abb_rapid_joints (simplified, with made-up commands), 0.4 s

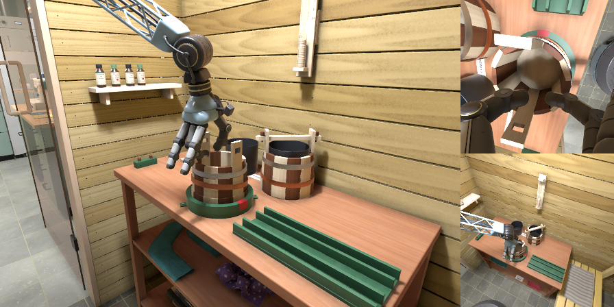R joints 0 51 -61 111 69 49 117, 544 -459 946, 16 -11 -98, -81 55 -19, 24, tips 0 -25 158, 30 125 157, 0 23 160, -30 124 157. Torso joints 526. Camera -203 -622 1191, 94 14 -31, 14 -99 0
MoveAbsJ [0.0,51.0,-61.1,111.0,68.5,48.9,117.1], v10, fine, tool0;
g_MoveTo 24.2;
Set_thumb [0.0,-24.9,158.3];
Set_index [30.3,124.6,157.1];
Set_middle [0.0,22.6,160.1];
Set_ring [-30.3,124.4,157.0];
Set_torso [525.9];

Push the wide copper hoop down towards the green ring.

MoveAbsJ [-2.4,47.6,-61.4,120.1,74.7,43.1,112.8], v150, fine, tool0;
g_MoveTo 24.4;
Set_thumb [0.0,-25.2,158.3];
Set_index [30.3,124.6,157.2];
Set_middle [0.0,23.3,160.2];
Set_ring [-30.3,123.8,157.5];
